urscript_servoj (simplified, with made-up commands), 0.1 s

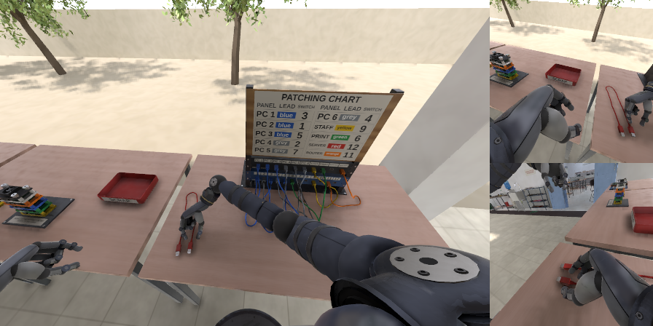R joints 40 5 -41 56 83 -83 -31, 462 53 844, -66 23 -72, 33 94 0, 17, tips 15 24 124, 15 70 125, 6 43 74, -10 40 66, -21 39 60. L joints -16 47 24 119 76 -63 27, 444 333 993, 9 -63 -77, -99 -14 0, 18, tips 15 -24 124, 15 -70 125, 6 -43 74, -10 -40 66, -22 -39 60. Torso joints 753. Base. Head -22 42. Camera 128 -31 1471, 69 -28 -67, -37 -93 0
right: servoj([0.6948, 0.0805, -0.7094, 0.9788, 1.4459, -1.4482, -0.5435])
right: rq_move(209)
right: set_thumb([0.015, 0.024, 0.124])
right: set_index([0.015, 0.070, 0.125])
right: set_middle([0.006, 0.043, 0.074])
right: set_ring([-0.010, 0.040, 0.066])
right: set_little([-0.021, 0.039, 0.060])
left: servoj([-0.2866, 0.8182, 0.4222, 2.0793, 1.3242, -1.0927, 0.4765])
left: rq_move(208)
left: set_thumb([0.015, -0.024, 0.124])
left: set_index([0.015, -0.070, 0.125])
left: set_middle([0.006, -0.043, 0.074])
left: set_ring([-0.010, -0.040, 0.066])
left: set_little([-0.022, -0.039, 0.060])
set_torso([0.753])
set_base([0.000, 0.000, 0.0000])
set_head([-0.3837, 0.7317])

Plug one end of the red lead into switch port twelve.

right: servoj([0.6803, 0.0616, -0.7179, 0.9552, 1.4341, -1.4237, -0.5620])
right: rq_move(210)
right: set_middle([0.006, 0.044, 0.074])
left: servoj([-0.2870, 0.8179, 0.4231, 2.0780, 1.3257, -1.0927, 0.4747])
left: set_thumb([0.015, -0.024, 0.125])
left: set_index([0.015, -0.069, 0.125])
left: set_little([-0.022, -0.040, 0.059])
set_base([0.000, 0.000, 0.0003])
set_head([-0.3813, 0.7317])
